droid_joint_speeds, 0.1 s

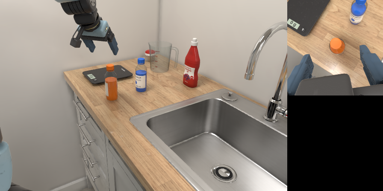R joints -82 1 11 117 -10 27 15, 147 589 400, 4 57 -82, 100 -8 0, 84. Camera 498 -198 659, -22 86 -47, 97 25 1

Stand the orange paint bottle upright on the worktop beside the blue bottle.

done
